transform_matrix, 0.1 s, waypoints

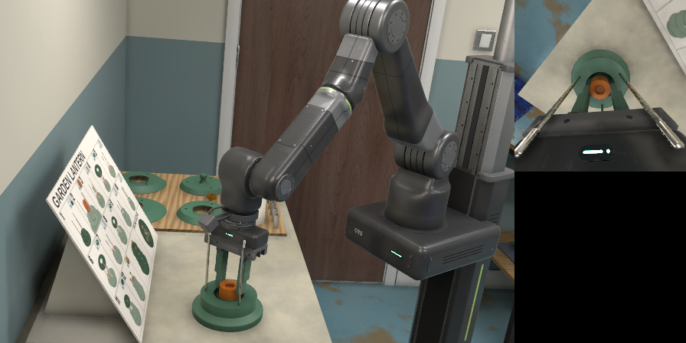R 638 65 880, 6 3 -100, 38 -92 0, 37. Base. Camera 1223 917 1478, -56 -76 -34, -82 56 9
matrix: 0.922 0.382 0.064 0.638 0.382 -0.924 0.027 0.065 0.069 0.000 -0.998 0.880; gripper: 0.037
base: 0.000 0.000 0.000

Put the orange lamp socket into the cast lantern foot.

matrix: 0.922 0.383 0.064 0.637 0.382 -0.924 0.027 0.065 0.069 0.000 -0.998 0.881; gripper: 0.047
